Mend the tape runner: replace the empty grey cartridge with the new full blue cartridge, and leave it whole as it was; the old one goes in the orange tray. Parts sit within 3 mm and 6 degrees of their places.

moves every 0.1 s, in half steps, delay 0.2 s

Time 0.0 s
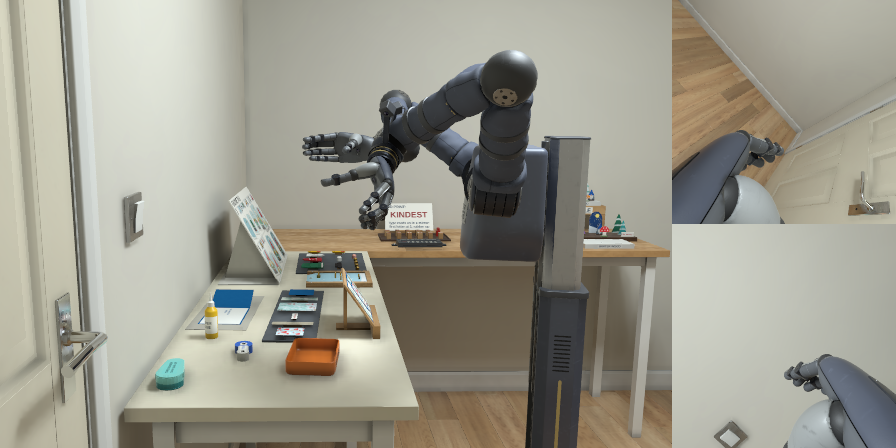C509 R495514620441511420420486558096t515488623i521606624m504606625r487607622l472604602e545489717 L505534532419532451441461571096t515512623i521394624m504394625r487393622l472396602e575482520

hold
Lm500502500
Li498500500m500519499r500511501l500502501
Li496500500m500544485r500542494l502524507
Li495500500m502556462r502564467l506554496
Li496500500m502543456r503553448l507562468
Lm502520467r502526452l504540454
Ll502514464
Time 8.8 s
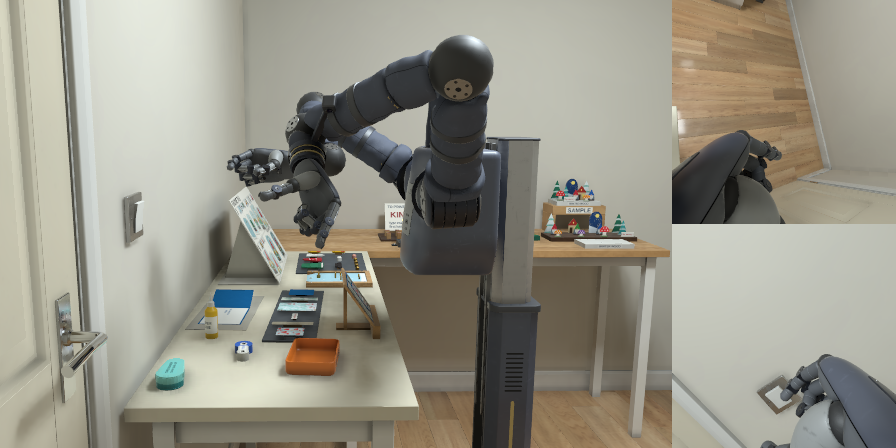C509 R454525561462520410407487535030t515515624i516577625m506544574r490540565l478539559e485493668 L485537481455537419425435512063t515507624i516402626m506456574r490460566l479461560e546481483

R491524494507498497500 L499506504520472514500t500502499i500493498m500500501l500501500
R491522494507496497500 L500504502520472514500i500493498l500501500
R491524494507496497500 L498504502520472514500r500500501l501500500
R489524496507496497500 L497506504518472514500
R491524496505496497500 L499506504518472514500t500498500i500499499l500499500
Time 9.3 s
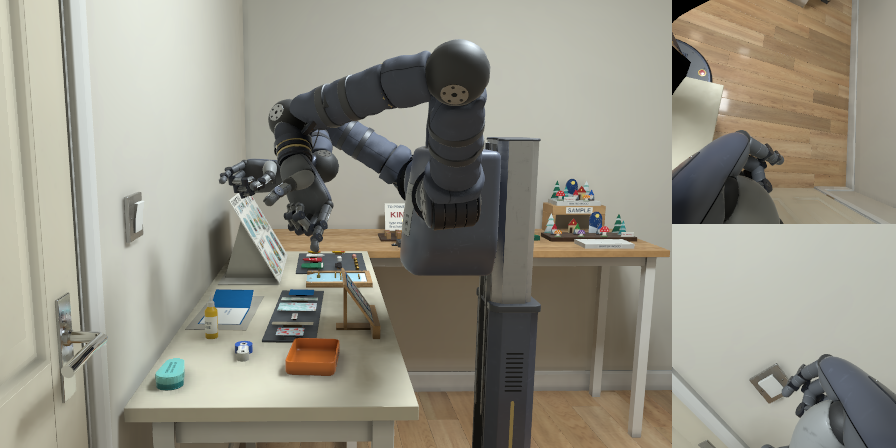C509 R451532560466527410406487532036t515511624i515582625m506544574r490540566l479539559e484495668 L485539481471547416435426481061t515506624i516403626m506457574r490460566l479462559e546483481

R491524496505498497500 L500504502520472514500t500494501i499500500m500500499r500500499
R491524494507498497500 L500504502520472514500t500482502i500512502m500500497r500500497l500500498
R489524494507496497500 L500506500520472514500t500497500i500497499m500500499r500500499l501500500
R489524496507496497500e497502495 L500506500520472514500t500488501i500508501m500500499r500500499l501500499
R489524496507498497500 L500506502520472514500t500510499i500492498m500500502r500500502l500500501
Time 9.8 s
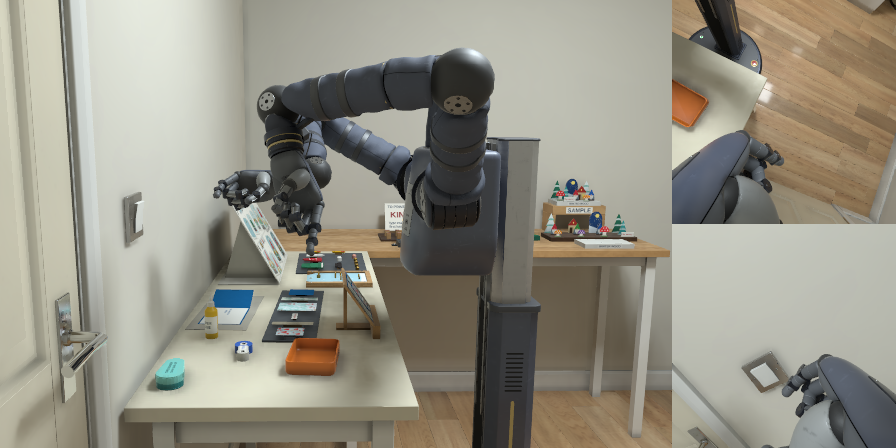C509 R449539559470533411405489528036t515511624i515582625m506544574r490540566l479539559e483498667 L486541482487559421454425452046t515495626i515410628m506456572r490460564l479461558e547487478

R491522496507496497500 L500504502520472514500t500505499i500497498l500500501
R491524496507496497500 L502506500520472514500t500502499i500496499m500500501r500500501
R491524496505496497500 L502506498520472514500t500484500i500512502m500500498r500500498l500500499
R491524494505498497500 L502506498520472514500t500497500i500505500m500500499r500500499l501500500
R491524494507498497500 L502508498520472512500t500506500i500498499m500500501r500500501
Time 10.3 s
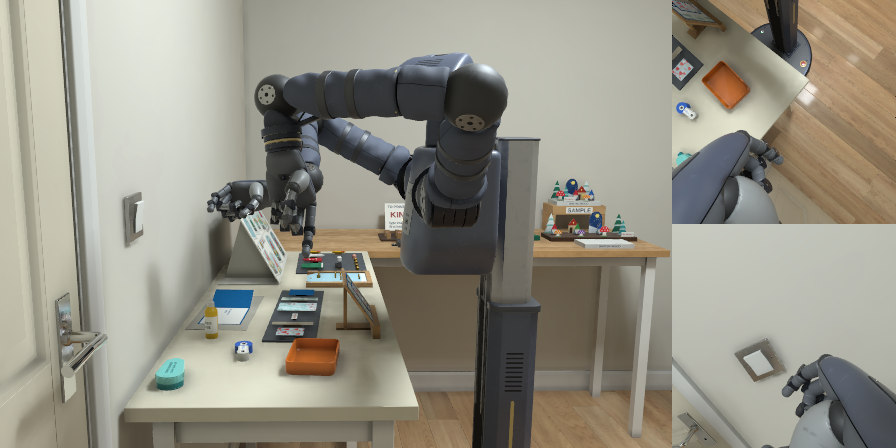C509 R446546557474539412404490524036t515511624i515582625m506544574r490540566l479539559e481500666 L486543483498573432480433429049t515496625i515407627m506456574r490460566l479461559e552493473

R489524494507496497500 L502508498520474512500t500511499r500500501l500500501
R489524496507496497500e492516498 L502510498520474514500t500504499i500497499m500500501r500500501
R491524496507498497500e490522500 L502510498520472514500t500492500i500507501m500500499r500500499
R491524496505496497500e489524502 L504510499520472514500t500499500i500502500m500500499r500500501
R491524494505496497500e490524500 L504512499522472514500t500488500i500512500m500500499r500500499l501500499
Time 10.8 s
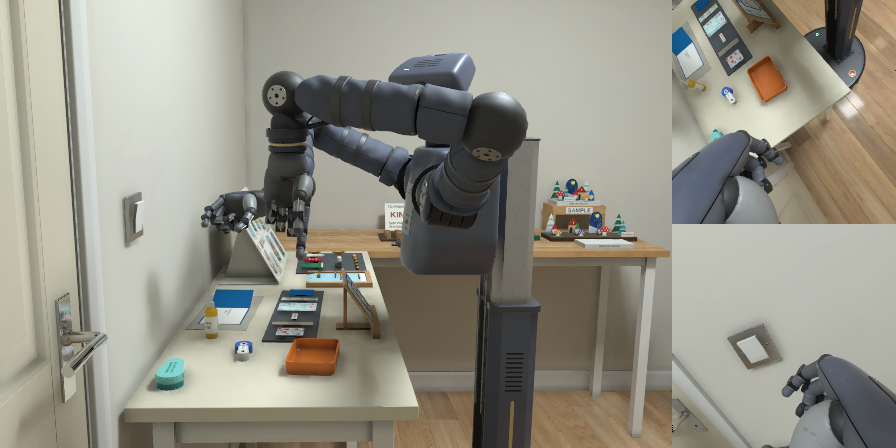C509 R443553556477545414403491521036t515511624i515582625m506544574r490540566l479539559e479504664 L487546483504585447509447415051t515498625i515408626m506457574r490460566l478461560e558505467

R489522496507498497500e491522502 L504512499522472513500t500501500i500499499m500500501r500500501l501500500
R491524494507496497500e492522498 L502514498520472512500t500496500i500501500r500500499e528538491
R489524494507496497500e492524498 L502516498520472512500t500504499i500495499r500500501e538512502
R489526496507496497500e490528498 L502518500520472512500e545494509
R489526496507498497500e493522496 L500522500520472512500t500500499i500502500
